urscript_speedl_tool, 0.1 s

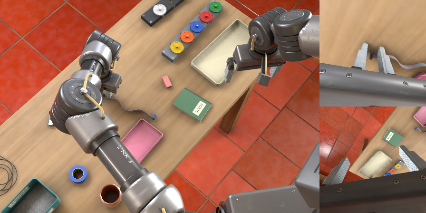R 258 999 540, 0 100 0, -99 0 -15, 110. L -146 1297 631, 0 100 0, 93 0 -36, 24. Camera 1314, 2 91 41, 100 -2 0

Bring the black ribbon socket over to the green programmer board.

speedl(in_tool([0.000, 0.000, 0.000, 0.00, 0.00, 0.00]), a=5) # right
rq_move(0) # right
speedl(in_tool([0.002, -0.001, -0.007, 0.01, -0.05, 0.00]), a=5) # left
rq_move(255) # left
